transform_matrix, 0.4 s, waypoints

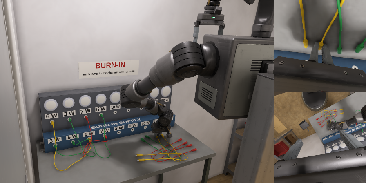R 313 48 634, 0 0 -100, 0 100 0, 110. L 538 170 15, 50 4 -87, -6 100 1, 12. Base. Camera -603 600 712, 92 -23 -32, -23 -97 5
right matrix: -1.000 -0.001 0.000 0.313 -0.001 1.000 0.001 0.048 0.000 0.001 -1.000 0.634; gripper: 0.110
left matrix: -0.865 -0.061 0.497 0.538 -0.050 0.998 0.035 0.170 -0.499 0.005 -0.867 0.015; gripper: 0.012
base: 0.000 0.000 0.000

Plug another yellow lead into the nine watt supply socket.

left matrix: -0.866 -0.061 0.497 0.533 -0.050 0.998 0.036 0.181 -0.498 0.007 -0.867 0.042; gripper: 0.000
